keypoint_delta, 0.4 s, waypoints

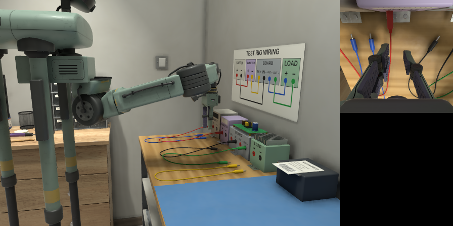R 181 283 1160, 0 100 0, 18 0 -98, 26. Base. Camera 1194, 0 19 98, 100 0 0

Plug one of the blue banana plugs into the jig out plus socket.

R476500561500501501501501501 B500500500
